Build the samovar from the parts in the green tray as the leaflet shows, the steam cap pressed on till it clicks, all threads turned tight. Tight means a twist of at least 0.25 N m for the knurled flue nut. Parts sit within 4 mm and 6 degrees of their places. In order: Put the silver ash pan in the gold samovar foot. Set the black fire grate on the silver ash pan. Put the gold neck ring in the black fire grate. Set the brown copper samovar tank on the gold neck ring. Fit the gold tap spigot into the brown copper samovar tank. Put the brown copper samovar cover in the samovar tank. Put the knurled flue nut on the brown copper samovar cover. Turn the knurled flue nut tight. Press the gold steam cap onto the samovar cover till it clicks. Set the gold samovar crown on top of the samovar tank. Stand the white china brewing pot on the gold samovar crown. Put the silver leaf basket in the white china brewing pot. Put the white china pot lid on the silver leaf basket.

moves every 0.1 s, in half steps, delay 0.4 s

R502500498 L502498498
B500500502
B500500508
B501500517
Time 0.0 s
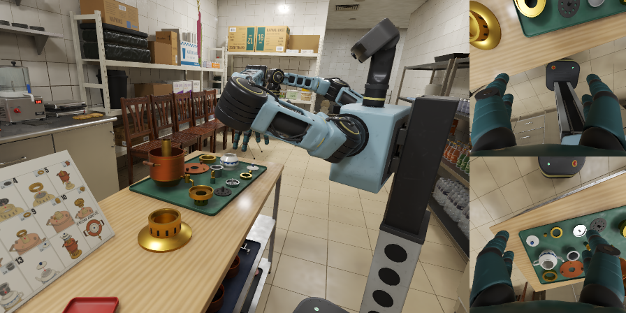C518 R542556543500600500436500423112t519434631i519566631m481566631r481434631e617513555 L516556459500600500564500577112t519566631i519434631m481434631r481566631e504515384

R502498498 L502500498 B501500526
B502500535
B502501543
B503501550
B503501557
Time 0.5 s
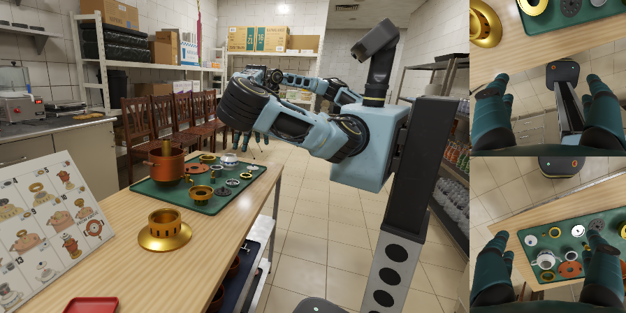C518 R540556541500600500438500422112t519434631i519566631m481566631r481434631e614513555 L515556456500600500562500579112t519566631i519434631m481434631r481566631e505515382

B503500563
B503501569
B503501574
B504501579
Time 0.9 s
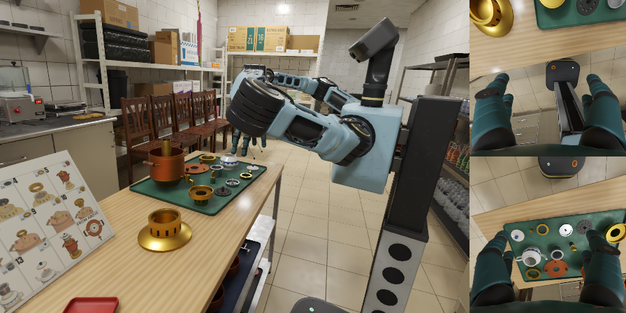C518 R528556532500600500447500415112t519434631i519566631m481566631r481434631e600513555 L513556445500600500552500585112t519566631i519434631m481434631r481566631e511515370

B504501582
B504501585
B504501586
B504501587
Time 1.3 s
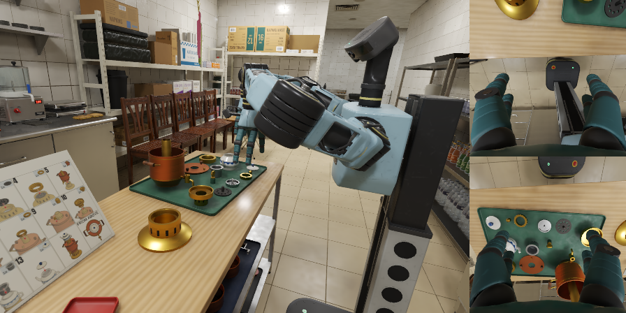C518 R510556514500600500465500406112t519434631i519566631m481566631r481434631e576513550 L513556425500600500535500594112t519566631i519434631m481434631r481566631e526515351

B504501586
B504501585
B504501583
B504501580
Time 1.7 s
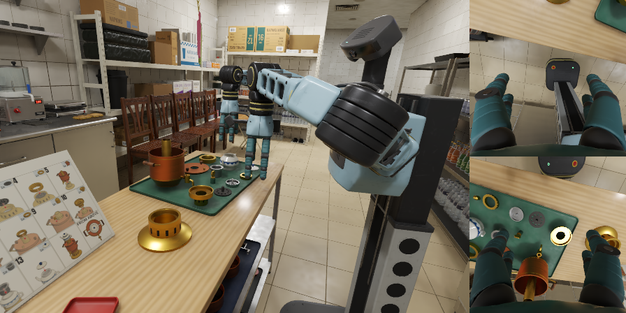C518 R493556486501600500489500401112t519434631i519566631m481566631r481434631e549513538 L517556401500600500511500599112t519566631i519434631m481434631r481566631e548515332

B504501576
B503501572
B503501567
B503500560
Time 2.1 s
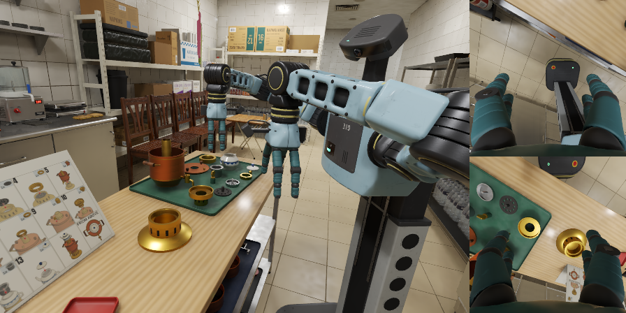C518 R484556455500600500513500401112t519434631i519566631m481566631r481434631e526513519 L528556379500600500486500599112t519566631i519434631m481434631r481566631e574515319

B503500553
B502500546
B502501538
B501501529
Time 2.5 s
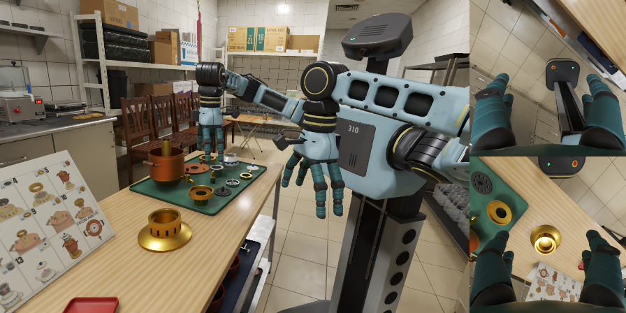C518 R482556428500600500534500406112t519434631i519566631m481566631r481434631e510513498 L541556362500600500466500594112t519566631i519434631m481434631r481566631e599515314

B501500521
B500500513
hold
hold
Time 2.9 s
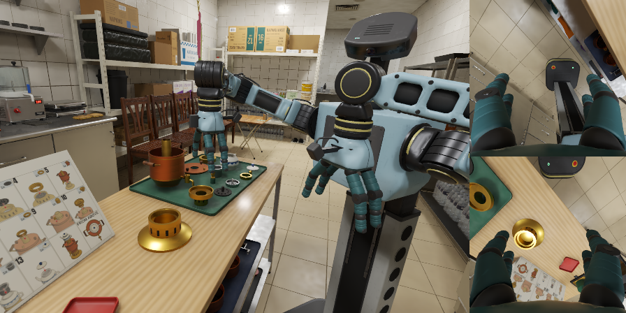C518 R484556410500600500546500411112t519434631i519566631m481566631r481434631e501513484 L552556353500600500453500588112t519566631i519434631m481434631r481566631e615515313

hold
hold
R500500516t500503500i500497500m500497500r500503500
R497502536500502500500t500512500i500488500m500488500r500512500
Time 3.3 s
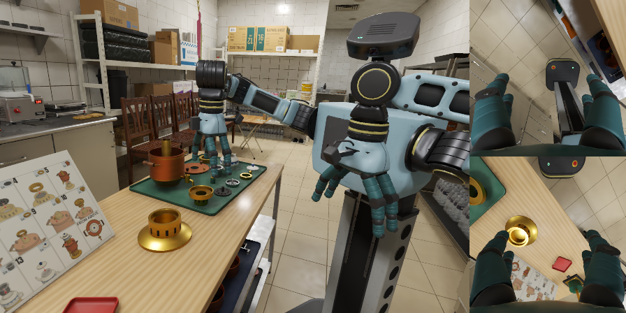C518 R485556404500600500550500413112t519434631i519566631m481566631r481434631e500513479 L555556350500600500450500586112t519566631i519434631m481434631r481566631e621515313

R492506564
R489512587500504500500t500511500i500489500m500489500r500511500
R487520613500506500500t500511499i500490499m500490499r500510499
R488528632500506500500t500511500i500489500m500489500r500511500
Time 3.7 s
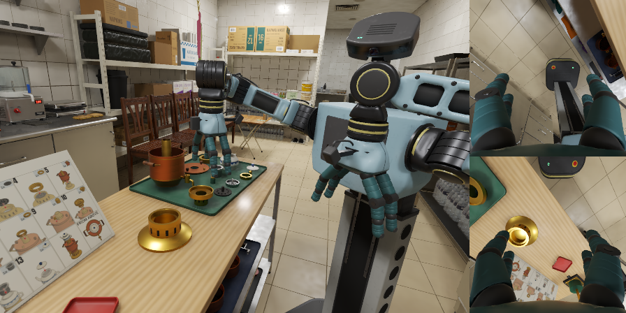C518 R485556405500600500550500413112t519436631i519564631m481564631r481436631e500513479 L555556350500600500450500586112t519566631i519434631m481434631r481566631e621515313

R491536642500506500500t500511500i500489500m500489500r500511500
R494544647500506500500t500512500i500488500m500488500r500512500
R498550647502506498500t500512500i500489500m500489500r500511500
R502556648502508498500t500512500i500489500m500489500r500511500
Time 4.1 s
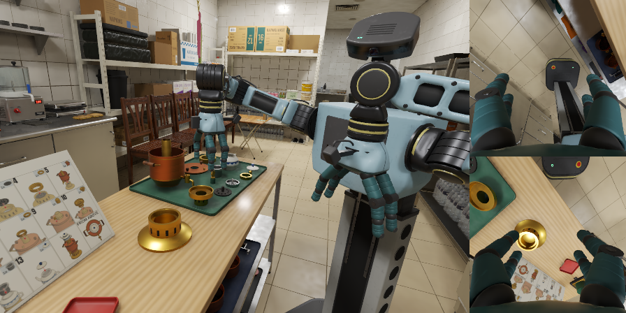C518 R483558418500600500548500412082t519452631i519550631m481550631r481450631e500515490 L555556350500600500450500586112t519566631i519434631m481434631r481566631e621515313

R504558646t500512500i500488500m500488500r500512500
R508558647502508498500t500507500i500488500m500488500r500512500
R513558645t500505500i500493500m500493500r500507500
R516556646502508500500t500504500i500494500m500494500r500506500
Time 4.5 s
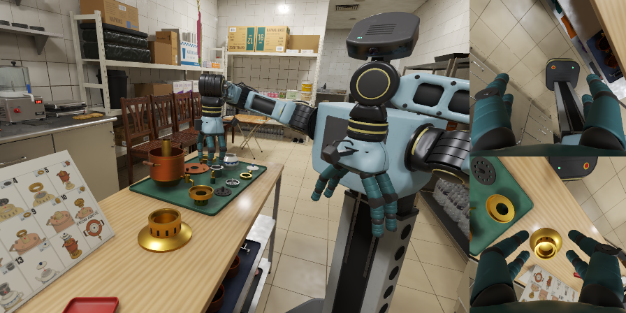C518 R482565441500600499545499411055t519466631i519537631m481537631r481463631e504522511 L555556351500600500450500586112t519566631i519434631m481434631r481566631e621515313

R519558644t500505499i500494498m500494498r500506498
R523558645502508500500t500512497i500483495m500483495r500517495
R525558645t500501500i500498500m500498500r500502500e622560565
R529558644502508498500t500497501
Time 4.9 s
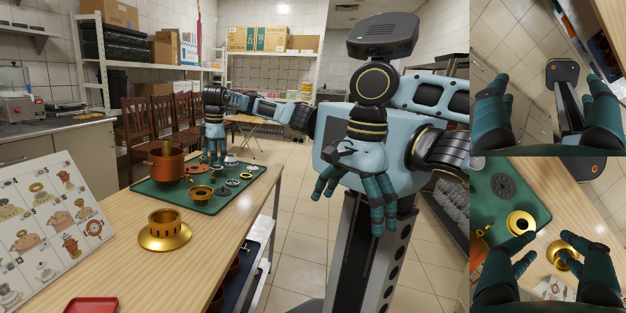C518 R483574463500600499542499409034t519476631i519526631m481526631r481474632e516531529 L555556351500600500450500586112t519566631i519434631m481434631r481566631e621515313

R532560640502506498500
R534564639502508498500i500504501m500504501r500496501
R536568635504508501500e622538520
R537572631
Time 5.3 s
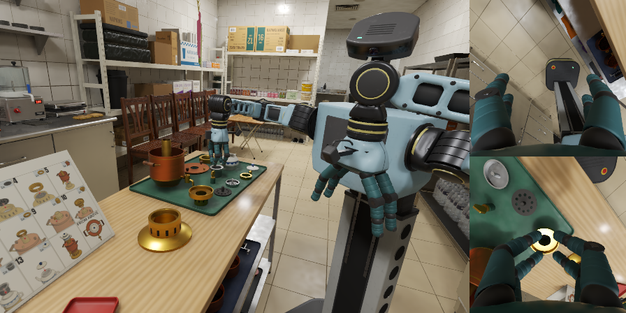C518 R486583485500600499539499408018t519482630i519517630m481517630r481483630e533540542 L555556351500600500450500586112t519566631i519434631m481434631r481566631e620515313

R537570617504506501500
R534564600
R527550579502504500500
R522538558
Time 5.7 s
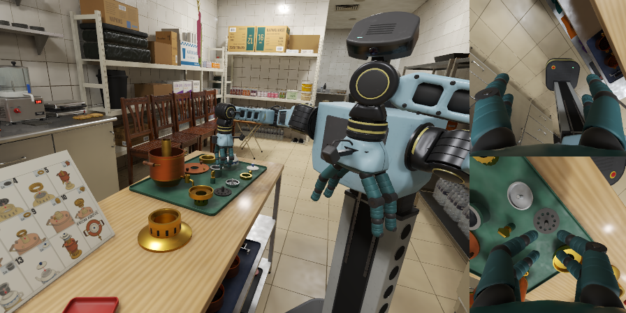C518 R491593506500600499535499406027t519478631i519522631m481522631r481478631e553547547 L555556351500600500450500586112t519566631i519434631m481434631r481566631e620515313

R515522537
R509512518
hold
hold
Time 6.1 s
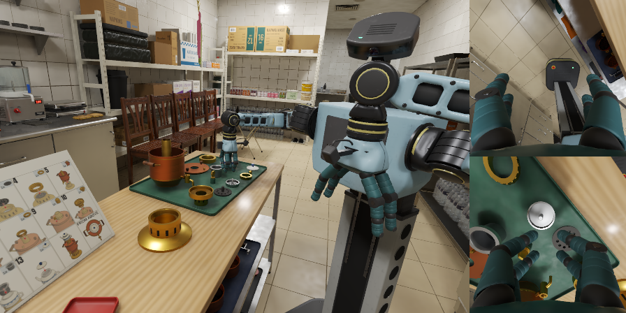C518 R496602521500600499533499406028t519478631i519522631m481522631r481478631e567550548 L555556351500600500450500586112t519566631i519434631m481434631r481566631e620515313

hold
hold
hold
hold
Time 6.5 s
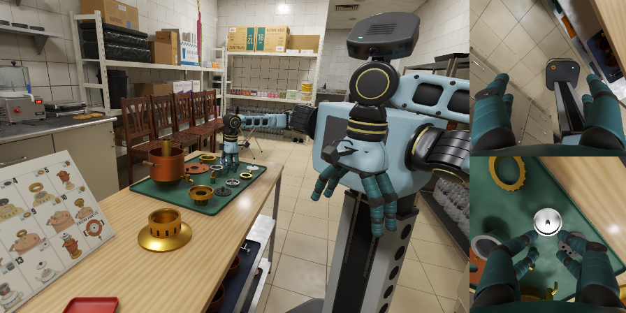C518 R497605524500600500532500405028t519478631i519522631m481522631r481478631e570550548 L555556351500600500450500586112t519566631i519434631m481434631r481566631e620515313

R504496499
Re500508498
hold
R502498500
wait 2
R502512500
R500526500
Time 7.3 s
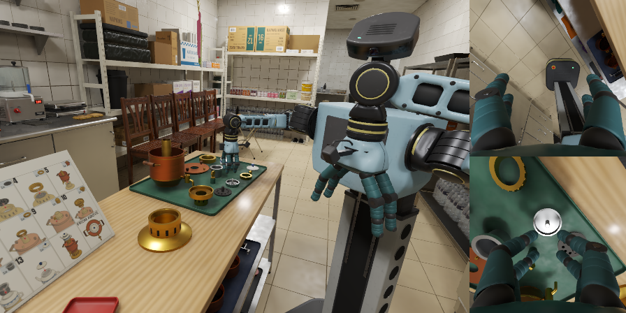C518 R497604524500600500532500405028t519478631i519522631m481522631r481478631e570550548 L555556351500600500450500586112t519566631i519434631m481434631r481566631e620515313

R500542500
R500554498
R502556500500502500500e496504499
R502552500e496506499
R502540500e496510497
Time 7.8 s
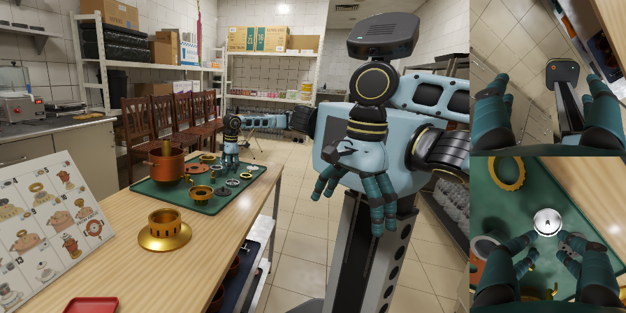C518 R497606524500600500532500405028t519478631i519522631m481522631r481478631e570551548 L555556351500600500450500586112t519566631i519434631m481434631r481566631e620515313

R502530500e496504499
R504518499e498500500
hold
hold
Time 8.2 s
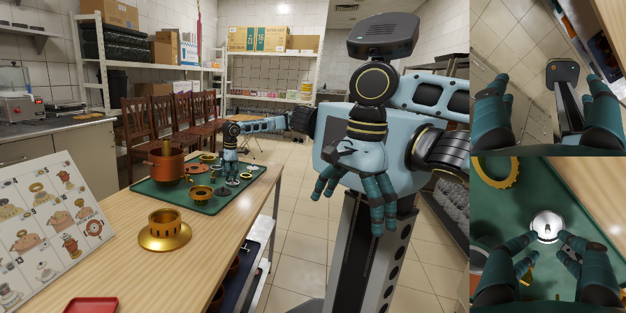C518 R497614524500600500532500405028t519478631i519522631m481522631r481478631e569551548 L555556351500600500450500586112t519566631i519434631m481434631r481566631e620515313

hold
R502500500
hold
Rt500505500i500495500m500495500r500505500
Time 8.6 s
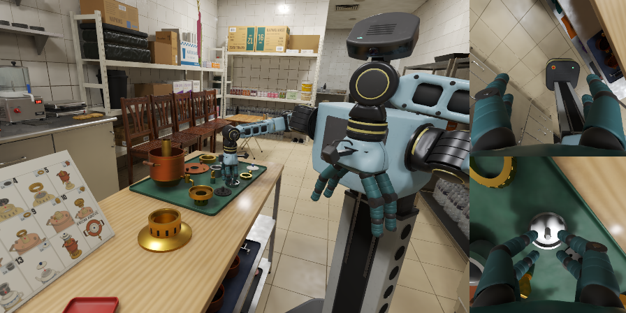C518 R497618524500600500531500405028t519478631i519522631m481522631r481478631e569551548 L555556351500600500450500586112t519566631i519434631m481434631r481566631e620515313

hold
Rt500505500i500495500m500495500r500505500
Rt500505500i500495500m500495500r500505500
Rt500505500i500495500m500495500r500505500
Rt500505500i500495500m500495500r500505500
Rt500505500i500495500m500495500r500505500
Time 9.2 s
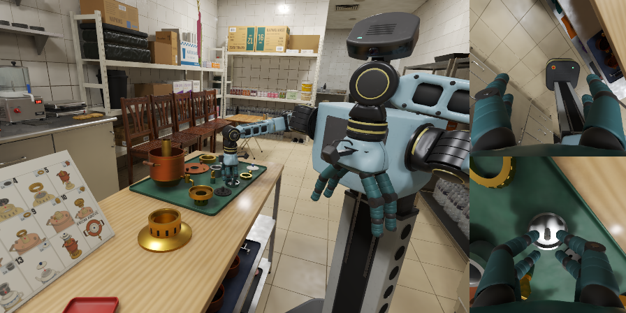C518 R497619524500600500531500405021t519482631i519519631m481519631r481481631e569551548 L555556351500600500450500586112t519566631i519434631m481434631r481566631e620515313

Rt500505500i500495500m500495500r500505500
Rt500501500i500499500m500495500r500505500
Rm500495500r500505500
Rm500495500r500505500
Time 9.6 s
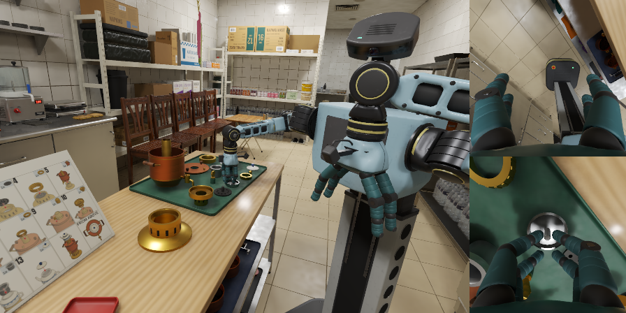C518 R497619524500600500531500405010t519487631i519514631m481514631r481486631e569551548 L555556351500600500450500586112t519566631i519434631m481434631r481566631e620515313

Rt500506498i500492497m500495498r500505498
Rt500510496i500486495m500490495r500510495
Rt500513494i500482491m500486491r500514491
R502496500i500482492r500514492
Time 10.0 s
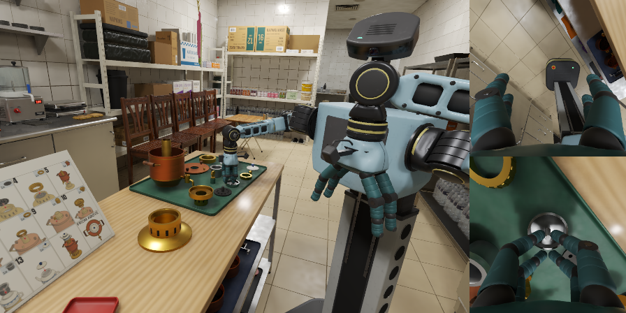C518 R497618524500600500532500405008t519489632i519512632m481508631r481492631e569551548 L555556351500600500450500586112t519566631i519434631m481434631r481566631e620515313

R502486500t500512495
R502472498m500487493
R498454488
R490436474e484498502
R477422452e461496502
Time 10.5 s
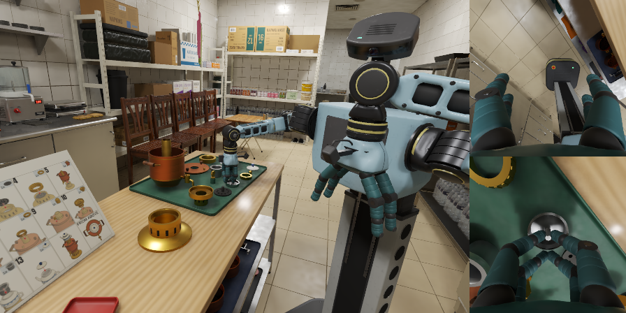C518 R497618524500600500531500405004t519491631i519511631m481506630r481495630e569551548 L555556351500600500450500586112t519566631i519434631m481434631r481566631e620515313

R466414430e435496500
R455422408e411488499
R448434391e388482491
R443448380
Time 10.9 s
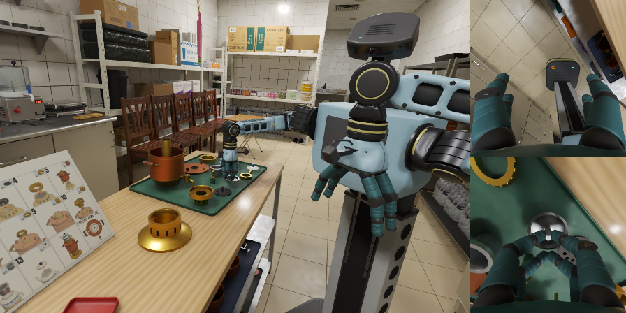C518 R496612522500600500531500405004t519491631i519511631m481506630r481495630e568550548 L555556351500600500450500586112t519566631i519434631m481434631r481566631e620515313

R442456376
R440468372
R441476370
R439484369
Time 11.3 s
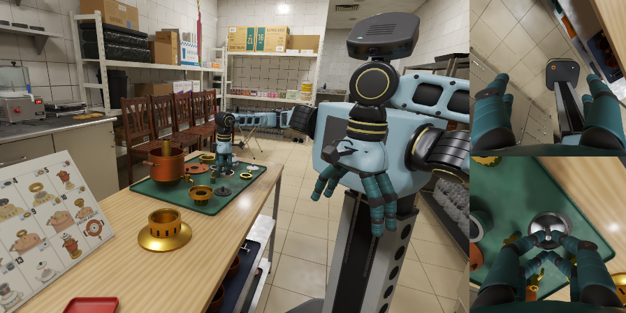C518 R488600508500600500531500405004t519491631i519511631m481506630r481495630e557549548 L555556351500600500450500586112t519566631i519434631m481434631r481566631e620515313

R437488367
R437492367
R437492367
R437492367e401452392
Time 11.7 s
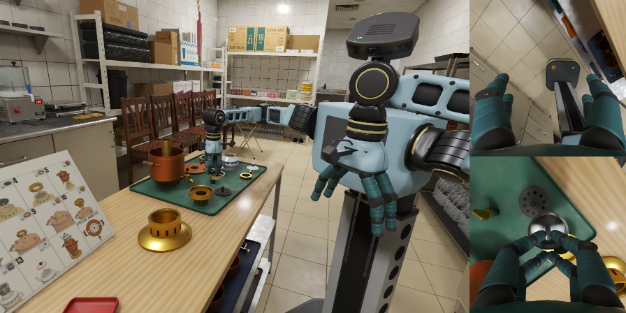C518 R479595489500600501531501405004t519491631i519511631m481506630r481495630e536542543 L555556351500600500450500586112t519566631i519434631m481434631r481566631e620515313

R437490367
R437490367
R435490367
R435492367
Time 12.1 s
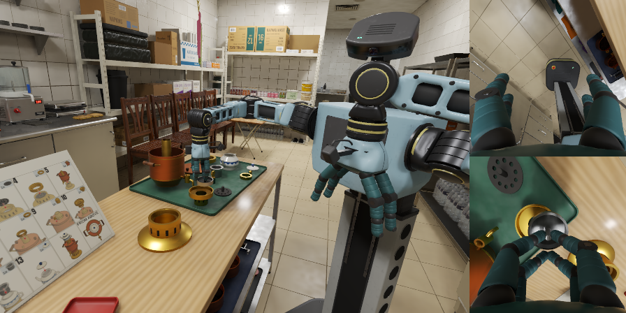C518 R468594469501600501531501405004t519491631i519511631m481506630r481495630e517534531 L555556351500600500450500586112t519566631i519434631m481434631r481566631e620515313

R437496367
R438500371
R443508380
R452522402
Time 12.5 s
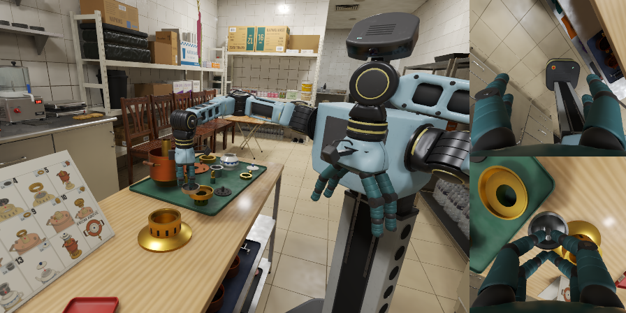C518 R458593449501600501531501405004t519491631i519511631m481506630r481495630e504528512 L555556351500600500450500586112t519566631i519434631m481434631r481566631e620515313

R465534426
R478538456
R489532480
R495522495
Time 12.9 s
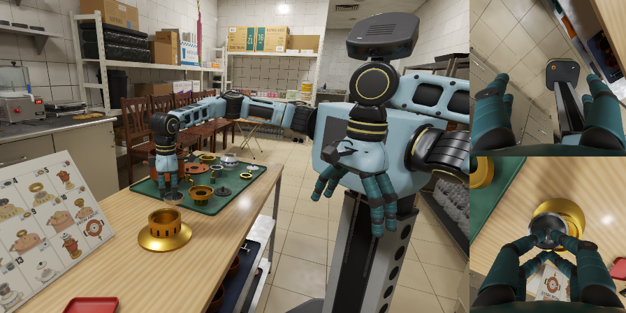C518 R449593429501600501531500405004t519491631i519511631m481506630r481495630e497528491 L555556350500600500450500586112t519566631i519434631m481434631r481566631e620515313

hold
hold
hold
hold
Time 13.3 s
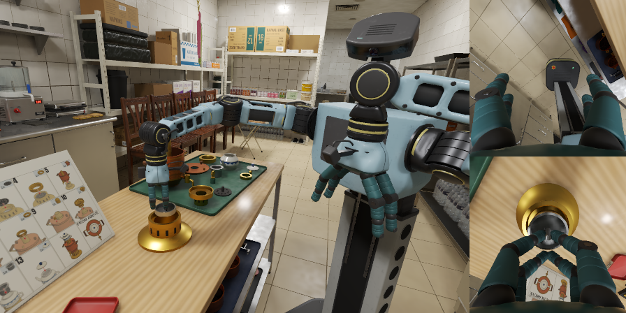C518 R445598421501600500531500405004t519491631i519511631m481506630r481495630e496531478 L555556350500600500450500586112t519566631i519434631m481434631r481566631e621515313

Rt500510496i500481491m500504500r500497500
Rm500503500
Rm500507502r500493502
Ri500482491m500507502r500493502
Rm500507502r500493502
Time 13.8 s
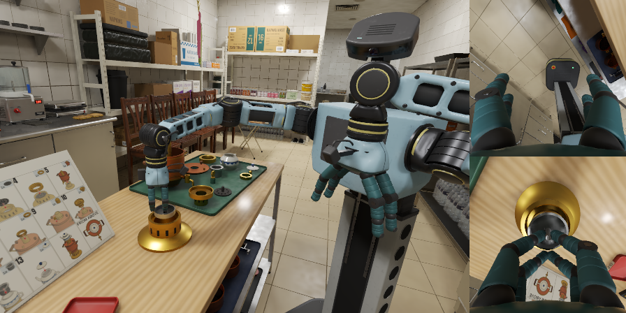C518 R445599421500600500531500405004t519491631i519511631m481506630r481495630e495532478 L555556350500600500450500586112t519566631i519434631m481434631r481566631e621515313

Rm500507502r500493502
Rm500507502r500493502
Rm500507502r500493502
Ri500482492m500507502r500493502
